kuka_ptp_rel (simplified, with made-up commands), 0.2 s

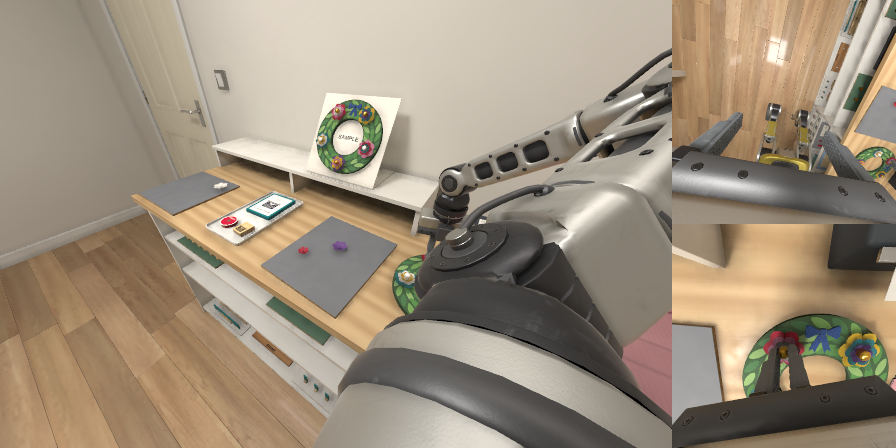R joints 45 129 -88 110 108 -50 50, 125 -578 39, 1 0 -100, -97 -25 -1, 13. L joints 150 22 -120 83 -36 97 -130, 390 106 394, 0 0 -100, 0 -100 0, 110. Torso joints 375. Base. Head -56 35. Camera 89 -73 445, 46 -68 -57, -83 -56 0

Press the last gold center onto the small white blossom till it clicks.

R: PTP_REL {A1 -0.04, A2 0.69, A3 1.17, A4 0.24, A5 0.48, A6 -1.14, A7 -0.11}
R: GRIP(0.3)
L: PTP_REL {A1 -0.02, A2 0.09, A3 -0.03, A4 0.06, A5 -0.03, A6 -0.04, A7 -0.04}
